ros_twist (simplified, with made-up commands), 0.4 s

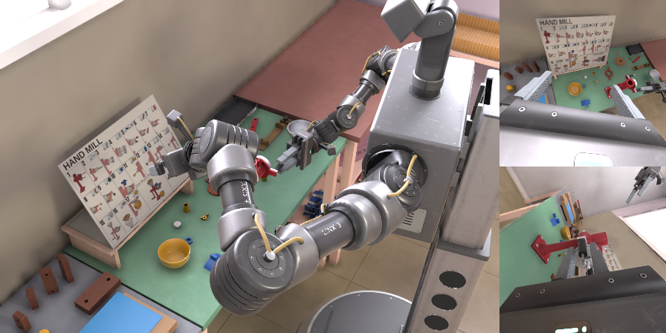R 396 -117 829, 36 93 0, 0 0 100, 28. L 511 272 1116, 60 -45 -66, -60 -80 0, 110. Base. Camera 37 1094 1908, 27 -71 -65, -93 -36 0

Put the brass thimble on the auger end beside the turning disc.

right_twist: {linear: {x: -0.022, y: -0.134, z: -0.002}, angular: {x: -0.07, y: -0.02, z: 0.02}}
right_gripper: {position: 0.034}
left_twist: {linear: {x: 0.000, y: 0.000, z: 0.000}, angular: {x: 0.00, y: 0.00, z: 0.00}}
left_gripper: {position: 0.110}
cmd_vel: {linear: {x: 0.000, y: 0.000}, angular: {z: 0.000}}
